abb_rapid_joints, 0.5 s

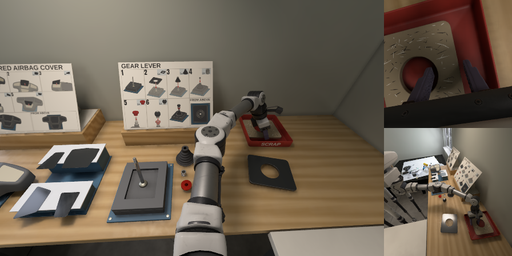R joints -7 87 87 43 75 73 49, 925 -266 30, 5 -43 -90, -99 -13 1, 53. Torso joints 613. Base. Camera 254 13 576, 76 12 -63, 15 -99 0
MoveAbsJ [-7.2,86.8,86.9,43.1,75.1,73.0,49.5], vmax, fine, tool0;
g_MoveTo 53.1;
Set_torso [613.4];
Set_base [0.0,0.0,0.0];

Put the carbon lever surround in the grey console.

MoveAbsJ [-8.8,89.5,86.0,46.3,74.3,75.3,47.7], vmax, fine, tool0;
Set_base [0.1,0.0,0.0];
